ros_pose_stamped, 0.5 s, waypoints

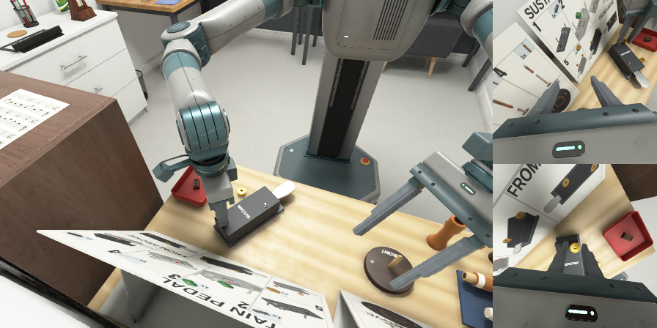R 733 -303 68, -1 0 -100, -84 -55 1, 34. L 812 1 184, 36 -54 -76, -83 -56 1, 80. Base. Camera 1035 -145 590, -65 -19 -73, -25 97 -3
right_pose: {position: {x: 0.7329, y: -0.3029, z: 0.0678}, orientation: {x: 0.880, y: -0.475, z: -0.004, w: 0.002}}
right_gripper: {position: 0.0337}
left_pose: {position: {x: 0.8118, y: 0.0008, z: 0.1836}, orientation: {x: 0.830, y: -0.441, z: 0.301, w: 0.164}}
left_gripper: {position: 0.0801}
base: {forward: 0.0000, left: 0.0000, turn_left: 0.000}

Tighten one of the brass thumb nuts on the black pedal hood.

right_pose: {position: {x: 0.7332, y: -0.3039, z: 0.0681}, orientation: {x: 0.992, y: 0.127, z: -0.002, w: 0.000}}
left_pose: {position: {x: 0.8118, y: 0.0007, z: 0.1836}, orientation: {x: 0.830, y: -0.441, z: 0.301, w: 0.164}}
